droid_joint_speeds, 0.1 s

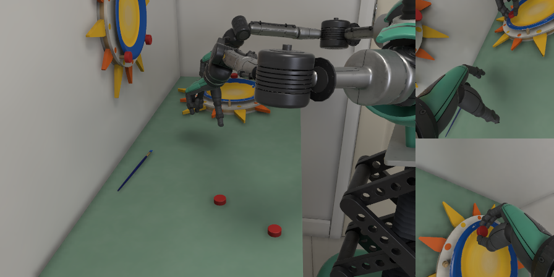R joints 83 30 -67 79 45 -75 49, 677 -129 84, -1 -1 -100, 100 -6 -1, 21, tips 15 27 124, 24 63 125, 6 65 125, -10 43 55, -22 42 50. L joints 121 58 -114 113 75 -49 38, 543 161 103, -1 0 -100, -91 41 1, 96, tips 15 12 123, 24 -106 124, 6 -106 125, -9 -40 66, -21 -39 60. Torso joints 192. Base. Camera 18 1131 603, 42 -78 -46, -89 -46 -3

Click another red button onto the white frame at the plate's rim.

[0.16, -0.37, 0.07, -1.02, 0.11, 0.35, -0.56, 0.94, 0.000, 0.000, 0.000, 0.000, 0.000, 0.000, 0.000, 0.000, 0.000, 0.000, 0.000, 0.000, 0.000, 0.000, 0.000, 0.00, 0.00, 0.00, 0.00, 0.00, 0.00, 0.00, 0.00, 0.000, 0.000, 0.000, 0.000, 0.000, 0.000, 0.000, 0.000, 0.000, 0.000, 0.000, 0.000, 0.000, 0.000, 0.000, 0.000, 0.000, 0.000, 0.00]
